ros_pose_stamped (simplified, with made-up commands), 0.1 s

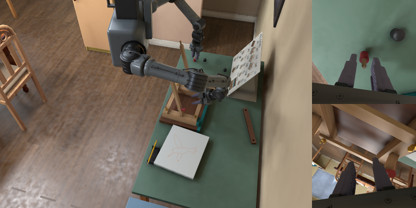R 384 -135 169, -66 31 -69, 10 -86 -49, 34. L 409 434 44, 0 0 -100, 74 -67 0, 30. Base. Camera 264 -1306 1464, -7 65 -75, 100 8 -2
right_pose: {position: {x: 0.3844, y: -0.1353, z: 0.1688}, orientation: {x: -0.908, y: -0.136, z: 0.329, w: 0.222}}
right_gripper: {position: 0.0345}
left_pose: {position: {x: 0.4087, y: 0.4341, z: 0.0440}, orientation: {x: -0.914, y: -0.405, z: 0.002, w: 0.002}}
left_gripper: {position: 0.0300}
base: {forward: 0.0000, left: 0.0000, turn_left: 0.000}

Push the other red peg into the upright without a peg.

right_pose: {position: {x: 0.3846, y: -0.1353, z: 0.1688}, orientation: {x: -0.908, y: -0.136, z: 0.329, w: 0.222}}
left_pose: {position: {x: 0.4086, y: 0.4340, z: 0.0404}, orientation: {x: -0.914, y: -0.405, z: 0.001, w: 0.002}}
base: {forward: 0.0000, left: -0.0002, turn_left: 0.000}
